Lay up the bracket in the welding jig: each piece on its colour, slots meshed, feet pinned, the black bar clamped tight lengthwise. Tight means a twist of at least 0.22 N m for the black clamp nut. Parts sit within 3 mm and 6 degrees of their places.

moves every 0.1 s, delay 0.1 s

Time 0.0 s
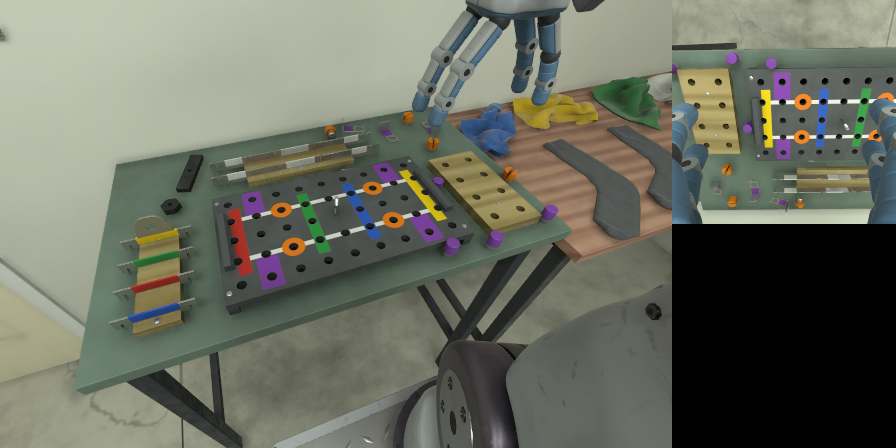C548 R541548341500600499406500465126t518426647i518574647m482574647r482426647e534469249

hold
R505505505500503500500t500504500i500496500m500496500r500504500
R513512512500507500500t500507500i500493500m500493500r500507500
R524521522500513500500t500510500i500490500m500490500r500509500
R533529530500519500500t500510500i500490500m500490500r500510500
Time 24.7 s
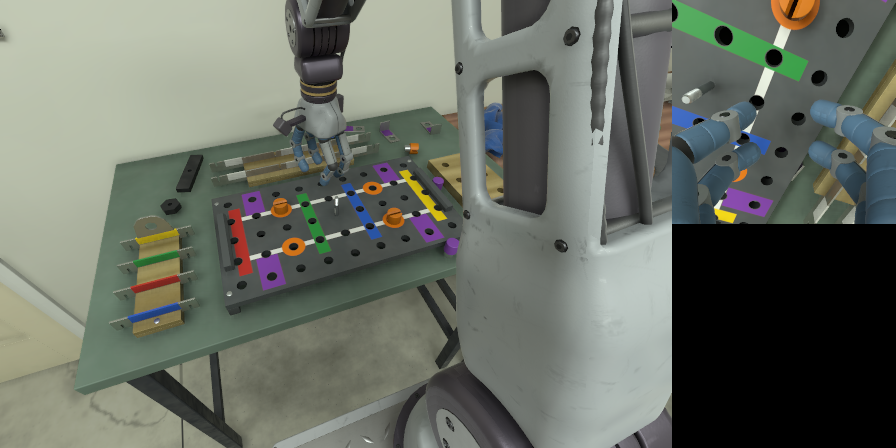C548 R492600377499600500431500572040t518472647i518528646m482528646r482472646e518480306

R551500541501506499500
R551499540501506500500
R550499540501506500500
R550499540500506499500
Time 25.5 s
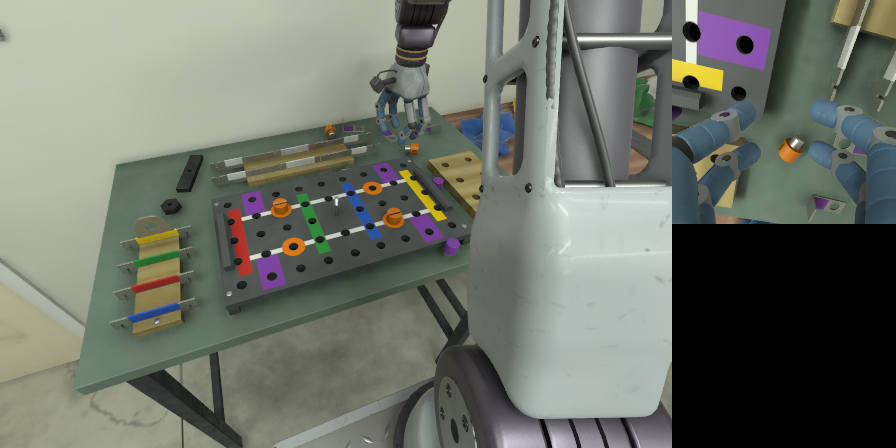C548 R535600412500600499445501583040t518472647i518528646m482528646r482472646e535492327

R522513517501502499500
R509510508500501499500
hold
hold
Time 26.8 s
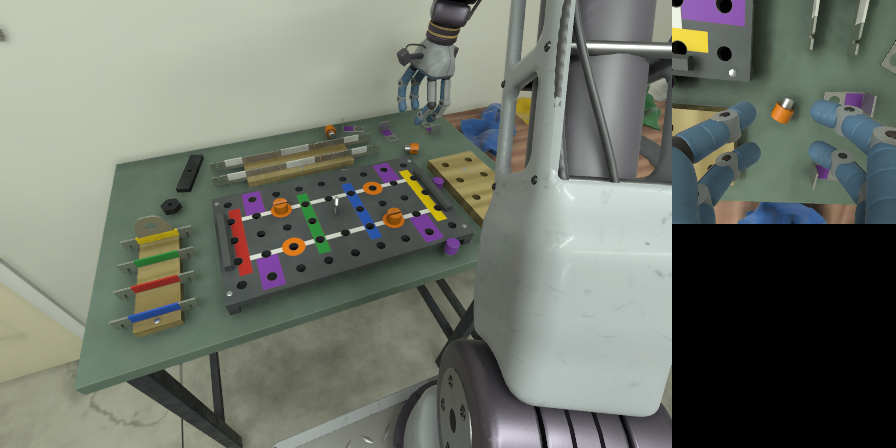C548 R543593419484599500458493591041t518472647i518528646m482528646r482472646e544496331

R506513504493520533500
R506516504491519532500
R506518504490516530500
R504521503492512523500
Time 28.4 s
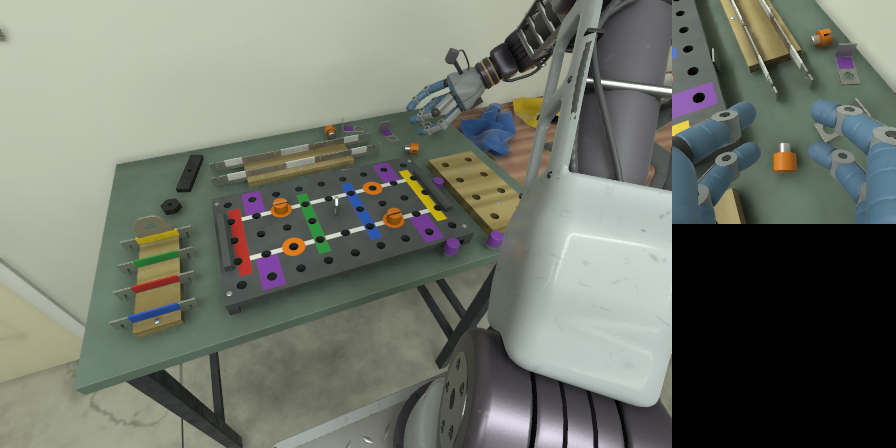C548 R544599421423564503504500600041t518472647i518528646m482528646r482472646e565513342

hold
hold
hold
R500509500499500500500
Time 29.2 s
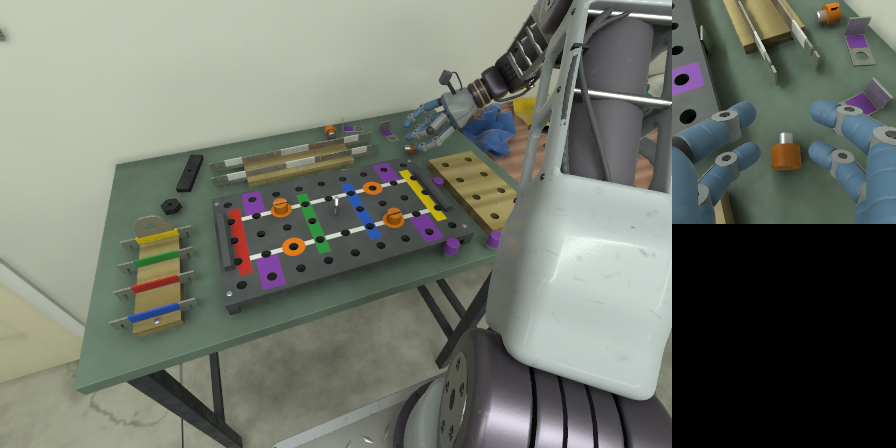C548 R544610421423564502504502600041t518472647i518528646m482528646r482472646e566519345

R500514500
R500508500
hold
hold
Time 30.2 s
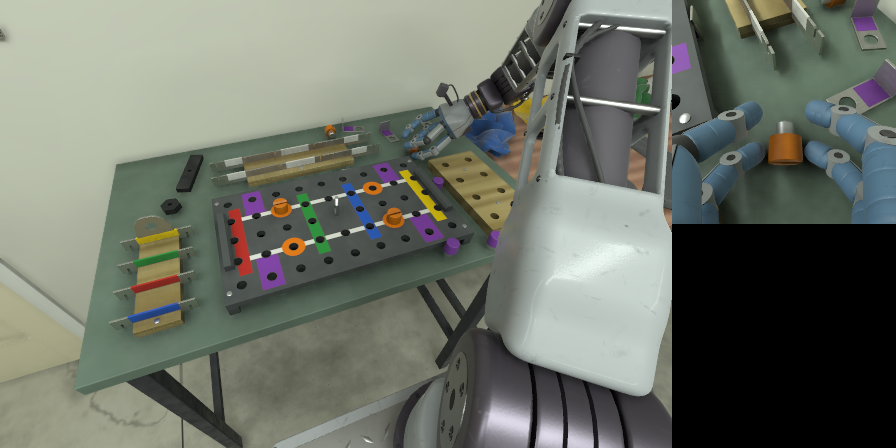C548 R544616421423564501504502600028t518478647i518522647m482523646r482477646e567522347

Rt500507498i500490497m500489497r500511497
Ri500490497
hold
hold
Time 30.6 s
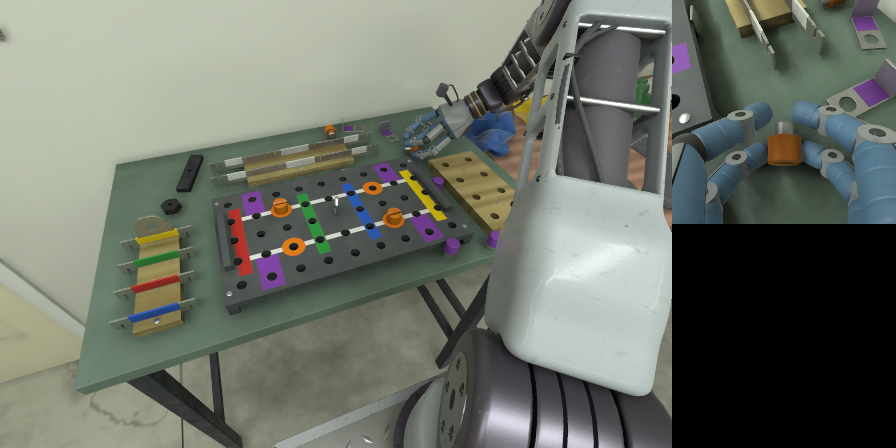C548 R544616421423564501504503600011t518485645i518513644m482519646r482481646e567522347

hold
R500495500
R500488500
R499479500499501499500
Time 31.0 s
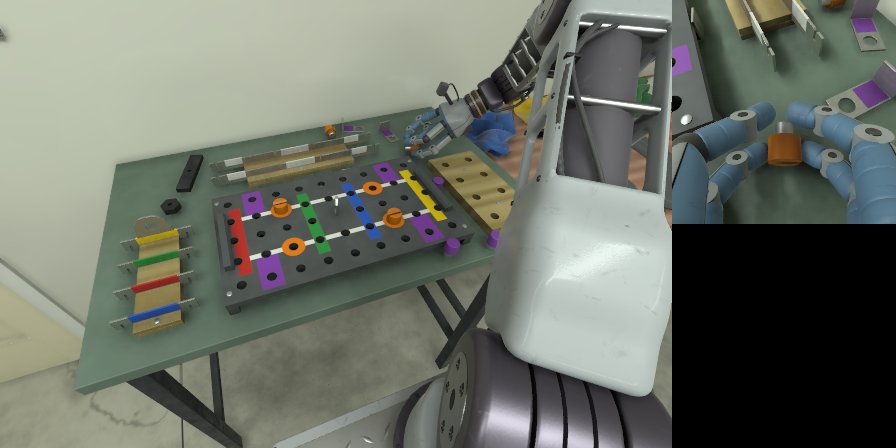C548 R544615421423564501504503600008t518487645i518510643m482519646r482481646e567522347

R496473498497501497500
R486474493491503492500
R473482486482507484500
R463488482476510477500
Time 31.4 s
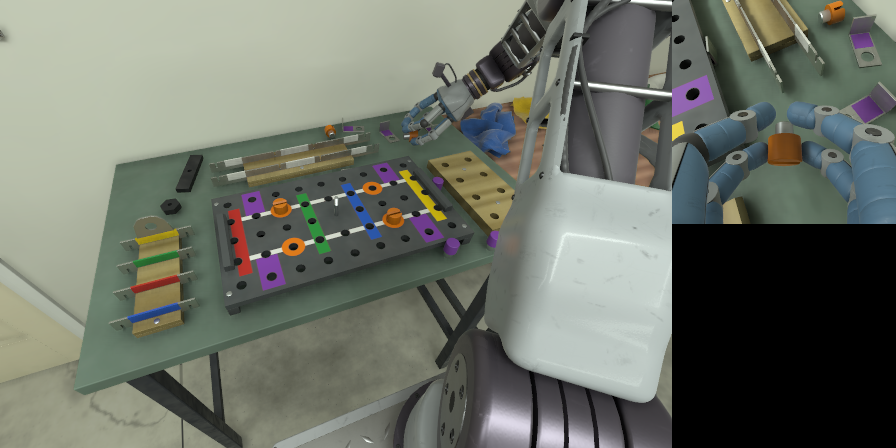C548 R540605419429570497508512599008t518487645i518510643m482520646r482481646e563514343

R459492480475512474500
R458494480476513472500
R458495479478514471500
R458496480479515470500
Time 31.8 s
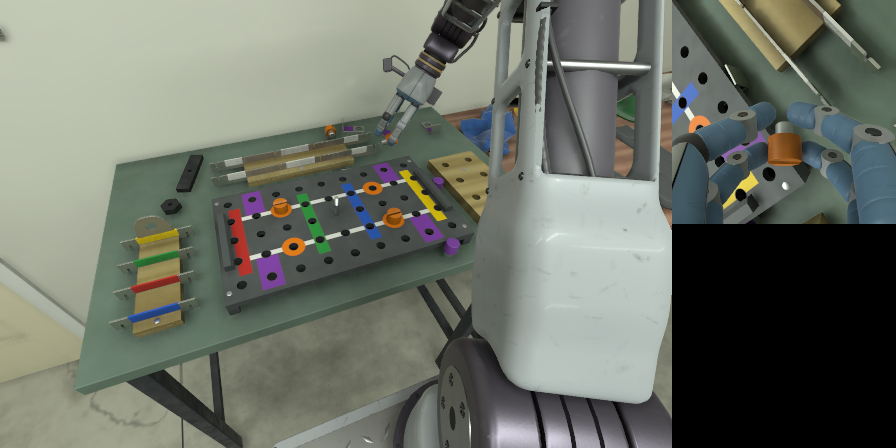C548 R524603410459589479535537586008t518487645i518510643m482520646r482481646e545504339

R459495480481516470500
R459497480483516469500
R458496480485515467500
R458499480486515467500
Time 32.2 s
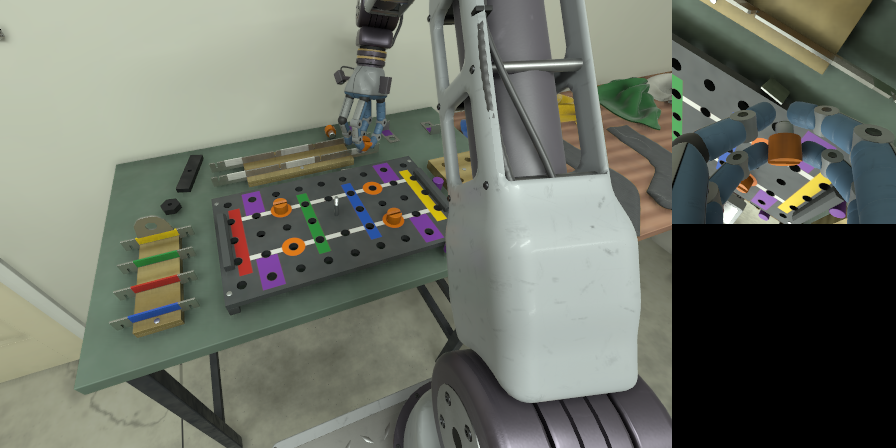C548 R507601400494591460569533565008t518487645i518510643m482520646r482481646e527505340

R460501480488514467500
R468506483491511472500
R477512488495508480500
R488512493497505489500
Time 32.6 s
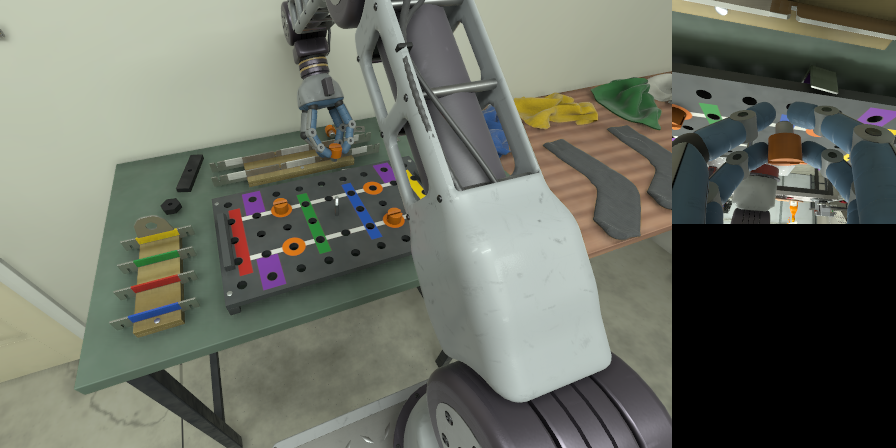C548 R493602392524580445588506547008t518487645i518510643m482520646r482481646e509514344

R495507497
R498502500500500499500
R500500500500500500500
R500500500
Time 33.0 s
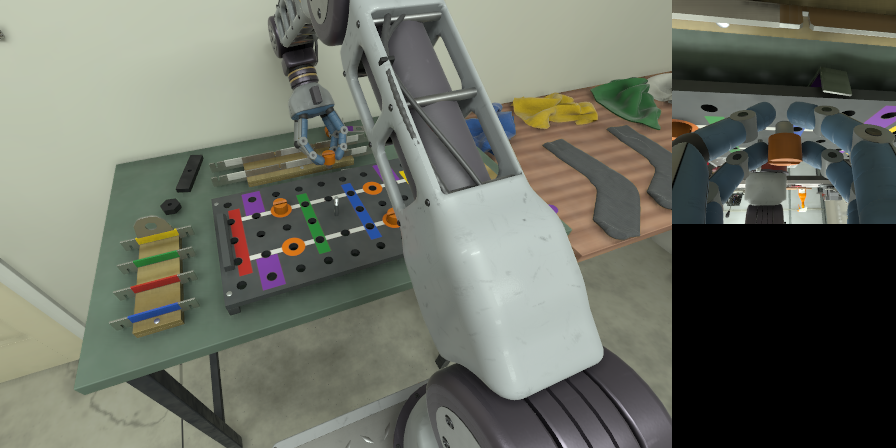C548 R491605391528578444589500545008t518487645i518510643m482520646r482481646e504519345

hold
hold
R500500500
R500505499500499500500
R500509498500498500500
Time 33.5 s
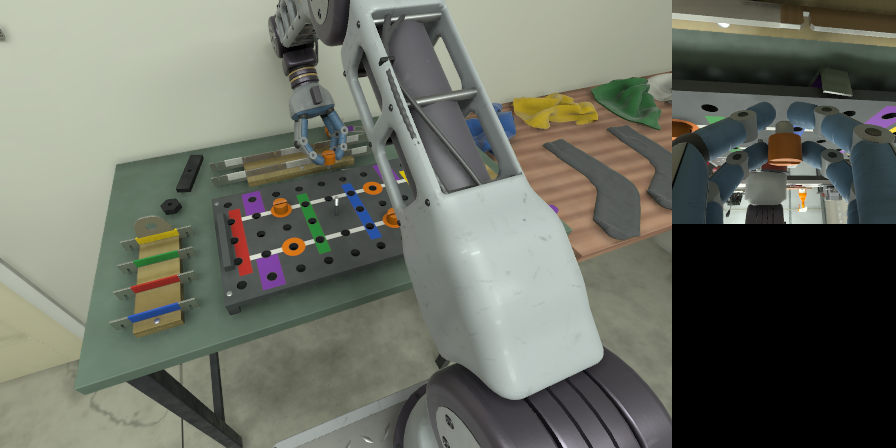C548 R491605391528578443589501545008t518487645i518510643m482520646r482481646e505519345

R500511497
R501510497500499500500
R501509499500499500500
R500506500
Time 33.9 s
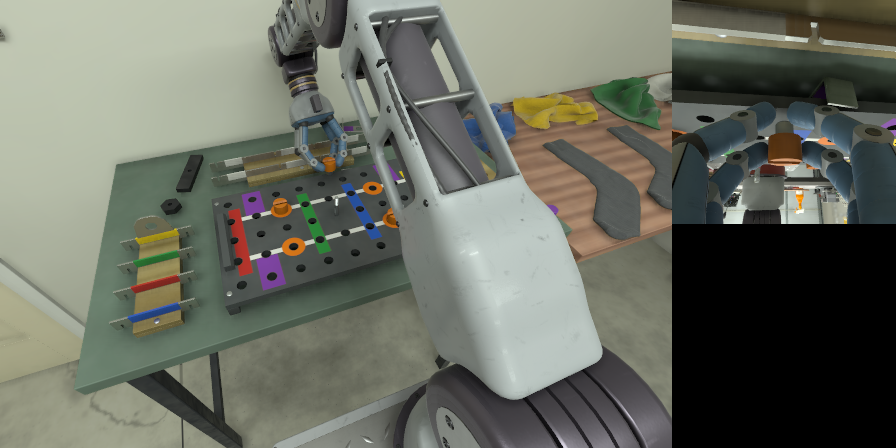C548 R491609390529578444588501547008t518487645i518510643m482520646r482481646e504520346

R500503500
hold
hold
hold
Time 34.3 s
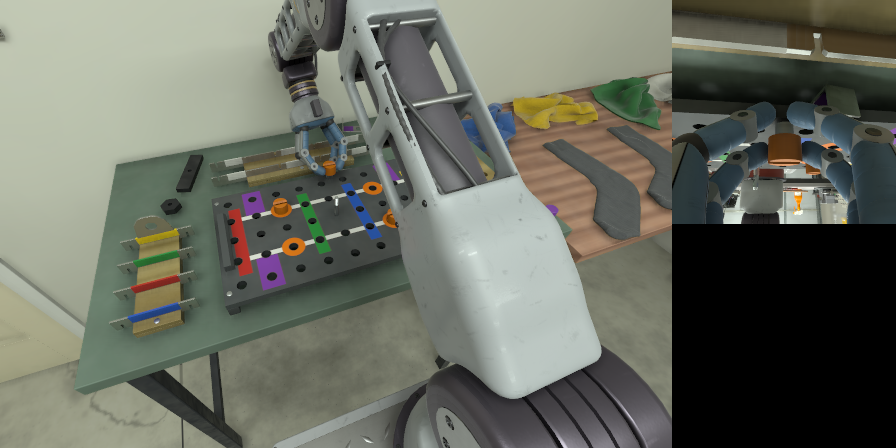C548 R491611390529578444588501547008t518487645i518510643m482520646r482481646e504520346

Rt500499500i500502501m500492498r500507498
R500499500t500494501i500508502m500498499r500501499
Rt500489502i500514503m500505500r500495500
Rt500488502i500514503m500507501r500493501
Rm500507501r500493501
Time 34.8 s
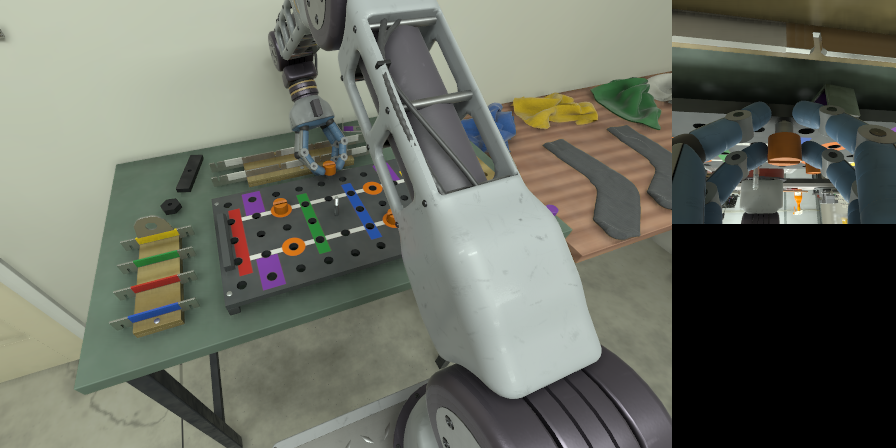C548 R491610390529578444588501547020t518481646i518517645m482521646r482479646e504520346

Rt500494500m500504500
Rt500495501i500502500r500498500
R500498499t500495501
R500488499t500494501i500502500m500502500r500499500
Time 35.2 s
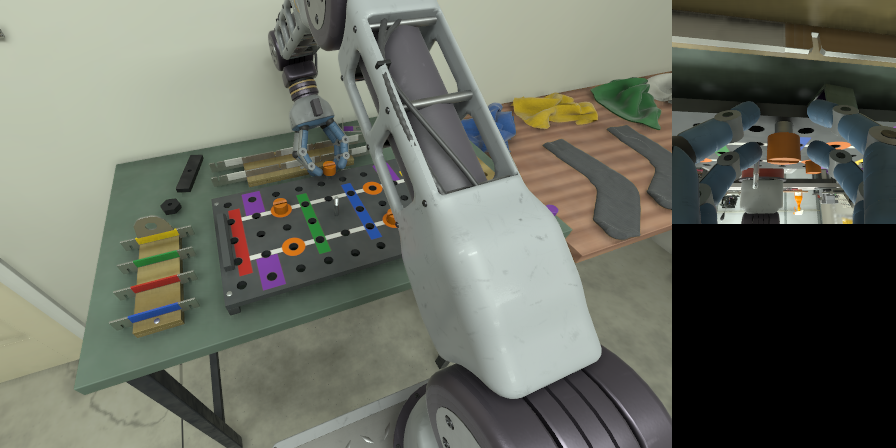C548 R491610390529578444588501547036t519474646i518526647m482527647r482473647e504520346

R500477499501498501500t499494501
R499472499506492509500t500499500m500501500r500499500
R498475497512485517500t500502500
R499480495517480521500
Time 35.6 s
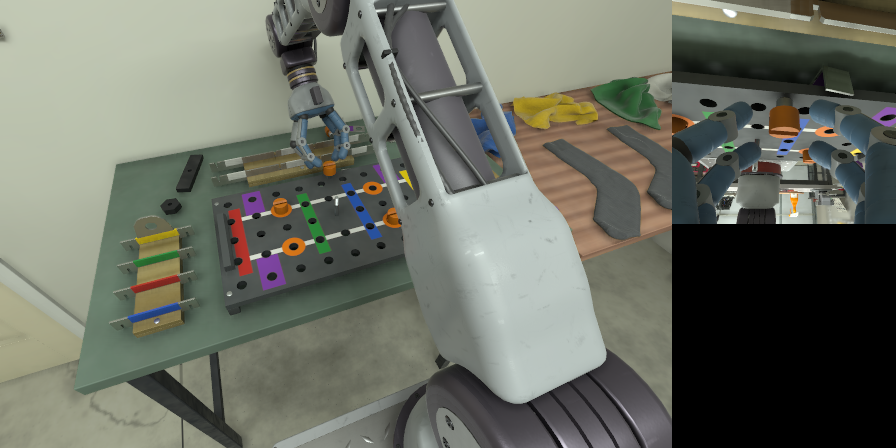C548 R491603390528581448586503551043t518469647i518528647m482528647r482472647e505513342

R498488495519478522500
R498491495520476520500
R499493496521476517500
R499495496518481512500
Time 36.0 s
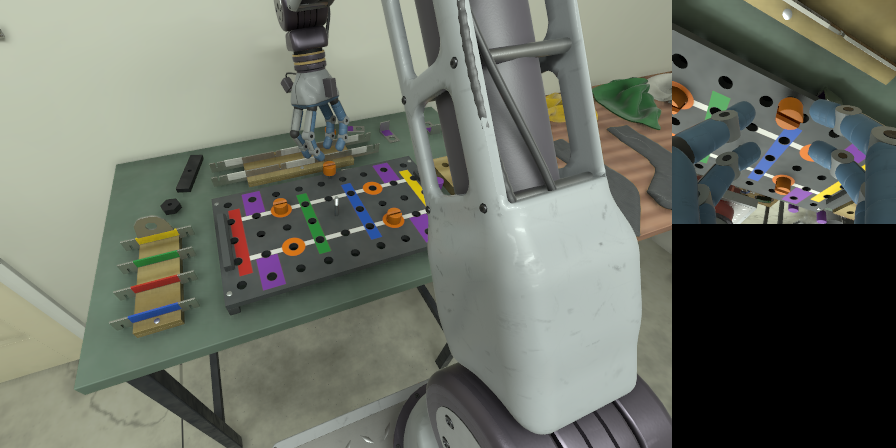C548 R490597389512597479562510578041t519471647i518528647m482528647r482472647e512493324

R499498498513487508500
R499500499507493504500
hold
hold
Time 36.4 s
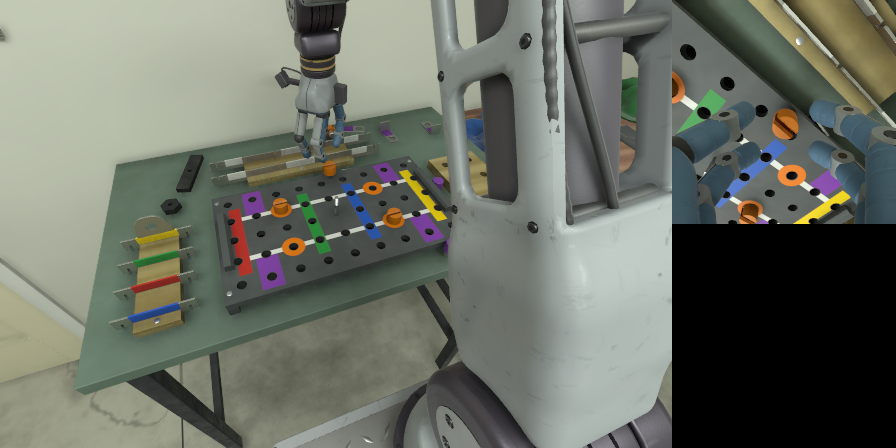C548 R489596388501600500544500590041t519471647i518528647m482528647r482472647e517484313

R500510501500501501500
R500519502500503501500
R500523501
R500520501500502500500
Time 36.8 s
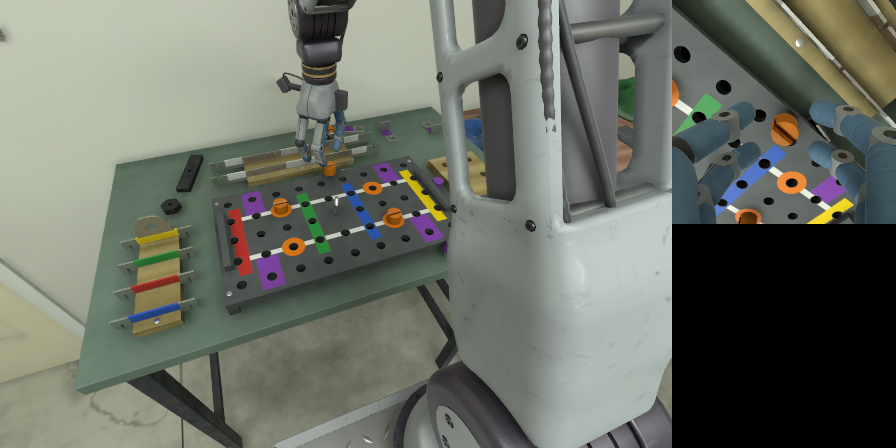C548 R489600388500600500545500589041t519471647i518528647m482528647r482472647e516485314

R500518500
R500514500
R500508500
hold
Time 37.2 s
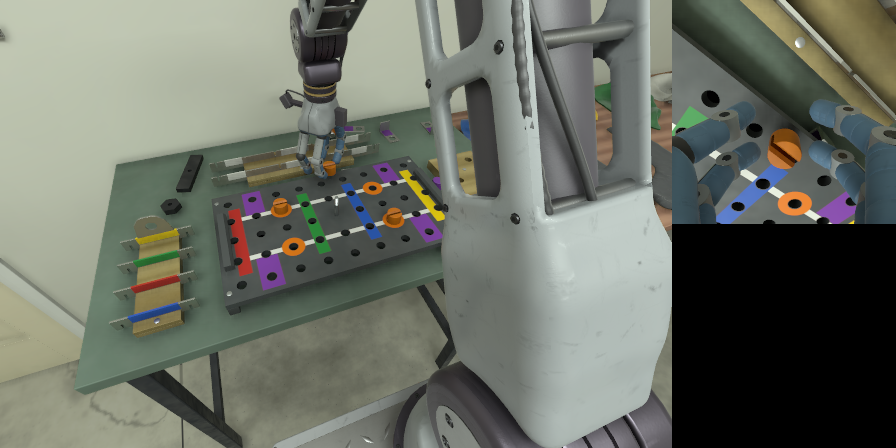C548 R489607389500600500547500588041t519471647i518528647m482528647r482472647e515488318

hold
Rt500503500i500497500m500498500r500502500
Rt500506500i500494500m500495500r500506500
Rt500509500m500492500r500509500
Rt500506500i500494500m500495500r500505500
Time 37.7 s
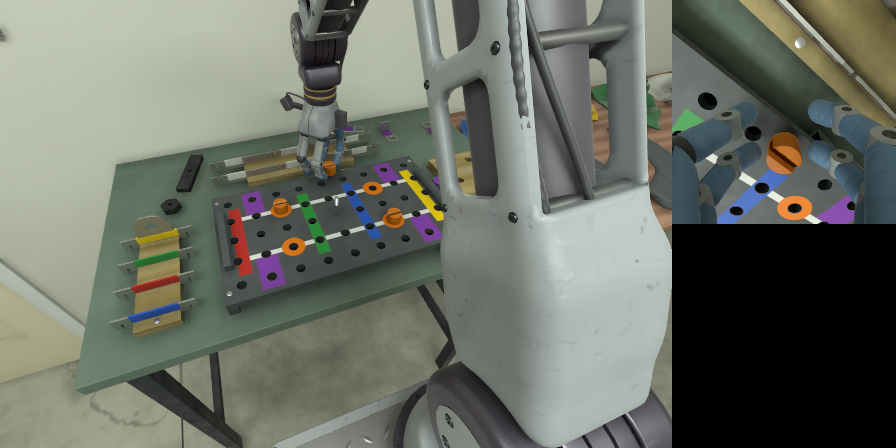C548 R489608389500600500547500588036t519474647i518525647m482526647r482474647e515488318

Rt500506500i500494500m500495500r500506500
Rt500501500i500498500m500498500r500502500
Rt500504498i500495498m500495498r500506498
Rt500506497i500492496m500490496r500510496
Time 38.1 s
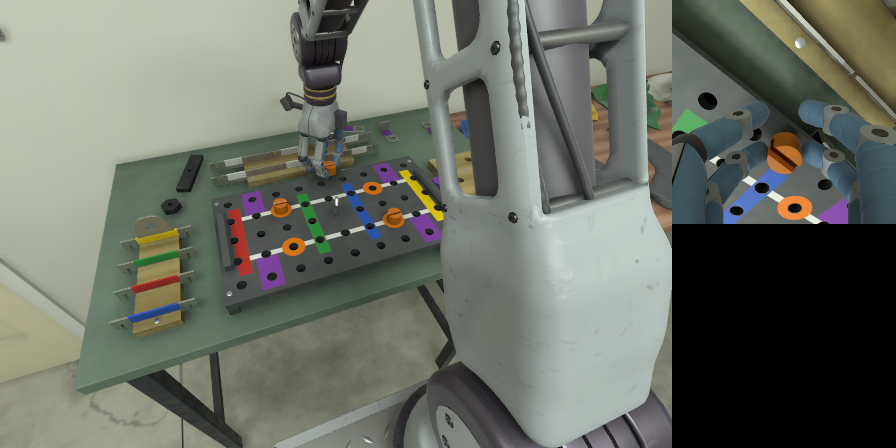C548 R489608389500600500547500588022t519481647i518519647m482521647r482480647e515488318

R500499500i500492497m500490497r500510496
R500492500
R500484500t500501500
R499477498
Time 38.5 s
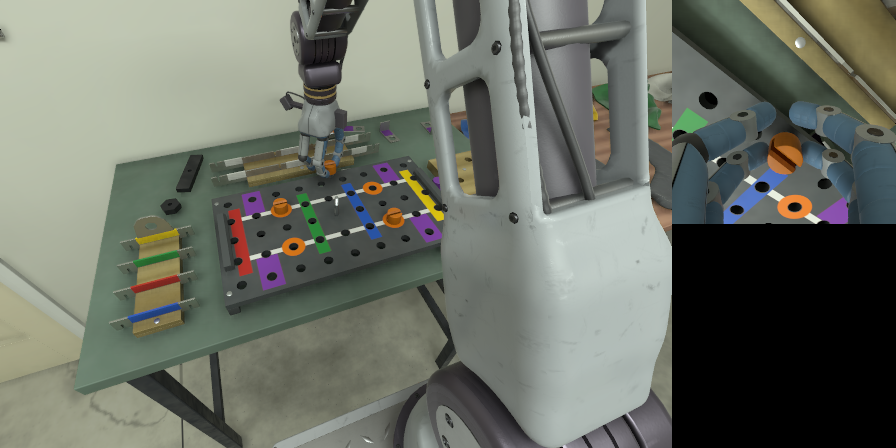C548 R489607389500600500547500588008t519487644i518511644m482520646r482481646e515487318

R498476494
R492482476
R486491458500499500500
R483497447
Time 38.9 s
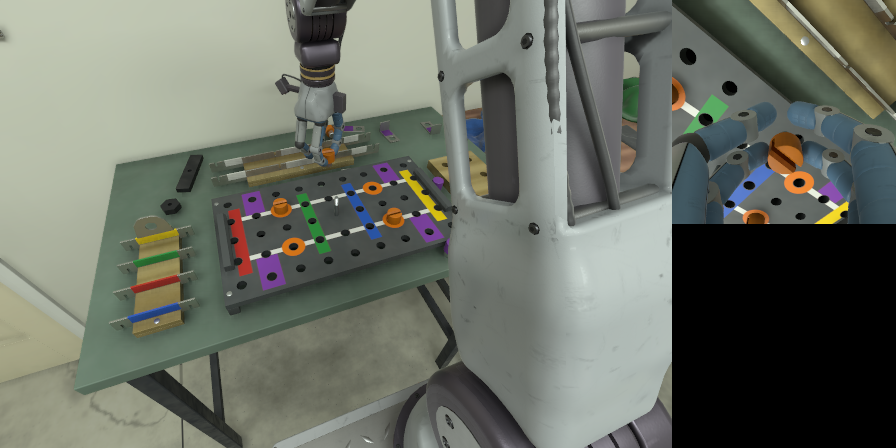C548 R488598384500600500547500588007t519487644i518511644m482520646r482481646e516483311

R483502445499499500500
R482504444499499500500
R482504445499499500500
R483506447500499500500
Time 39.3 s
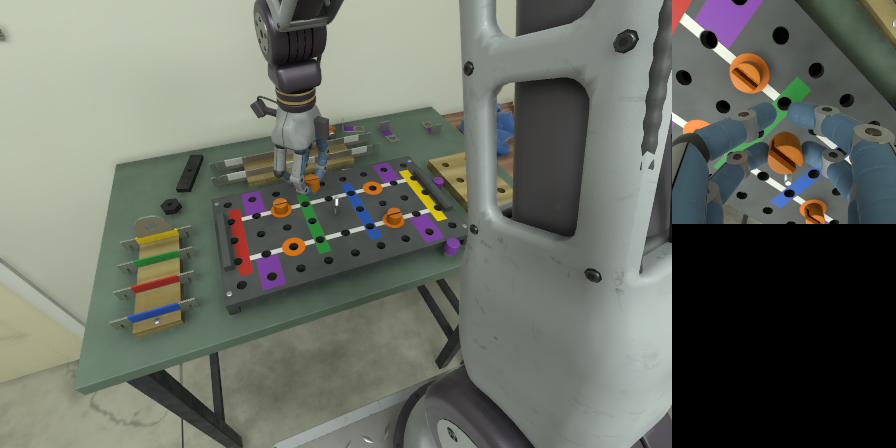C548 R481599361500600500545500589007t519487644i518511644m482520646r482481646e516477297

R485509452500499500500
R489513465499499500500
R494514479
R497510491
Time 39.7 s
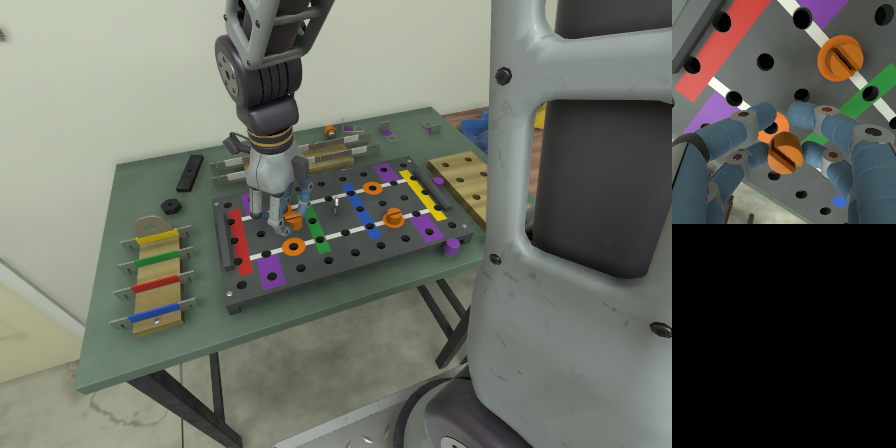C548 R474602341500600500544499590007t519487644i518511643m482520646r482481646e515474287

R499503497
hold
hold
hold
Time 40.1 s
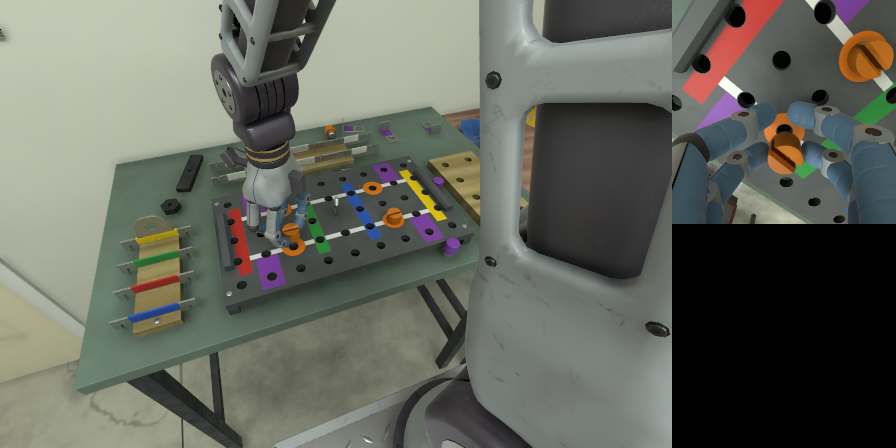C548 R474605339500600500544500590007t519487644i518511643m482520646r482481646e514474288

R500503500500499500500
R500507499500498500500
R500508499
R500506500
R500506500
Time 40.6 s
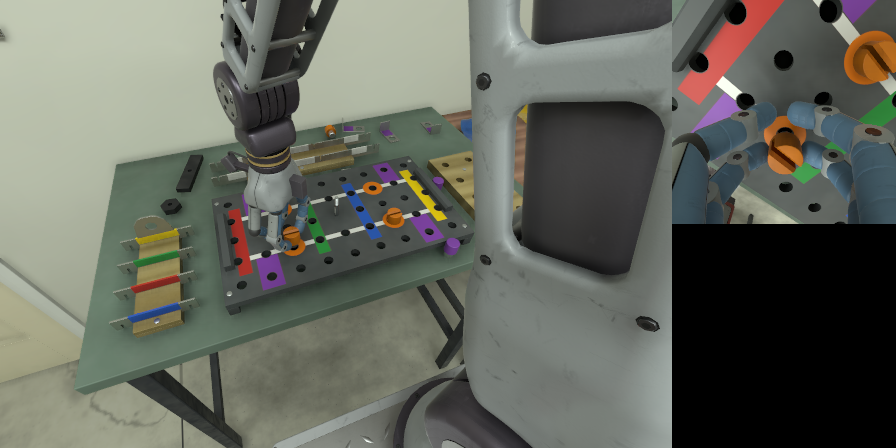C548 R474607339500600499542500591007t519487644i518511643m482520646r482481646e513475289

R500507500
R500508500
R500508500
R500505500
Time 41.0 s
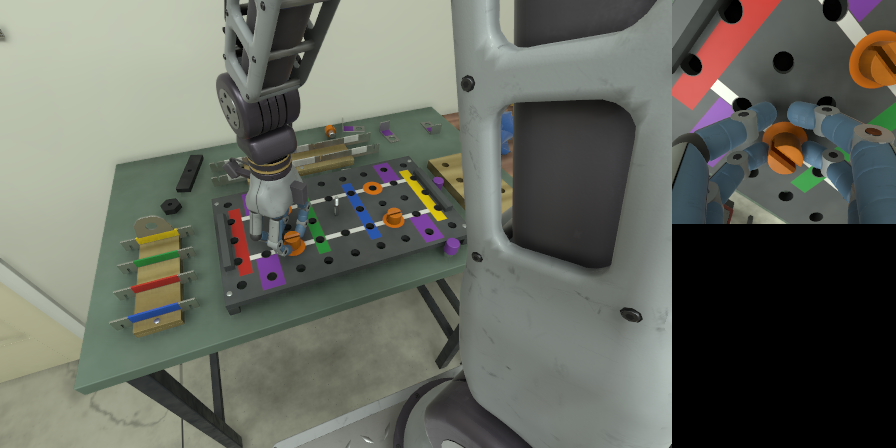C548 R474610339500600499542500591007t519487644i518511643m482520646r482481646e512476291

hold
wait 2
Rt500499500i500502500m500492497r500508497
Rt500494501i500508502m500498499r500502499
Rt500488502i500514503m500504500r500495500
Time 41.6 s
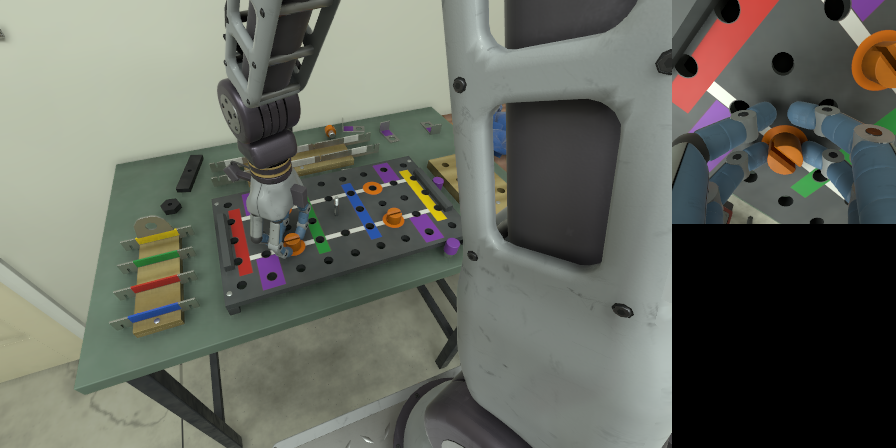C548 R474612339500600500542500591009t519487644i518512644m482520646r482481646e511476292

R500500500t500488502i500514503m500507501r500492501
Rm500507501r500492501
Ri500506501m500506501r500493501
R500499500m500505500
